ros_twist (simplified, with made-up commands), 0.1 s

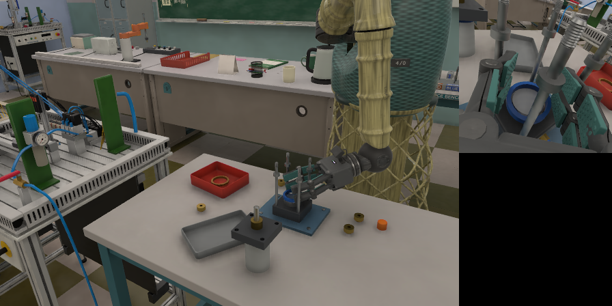R 711 -321 88, 39 -89 -24, -92 -40 0, 54. Base. Camera 1600 -281 607, -88 -21 -43, -21 98 -5

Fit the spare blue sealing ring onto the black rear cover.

twist: {linear: {x: -0.002, y: -0.001, z: -0.013}, angular: {x: 0.00, y: 0.00, z: 0.00}}
gripper: {position: 0.055}
cmd_vel: {linear: {x: 0.000, y: 0.000}, angular: {z: 0.00}}
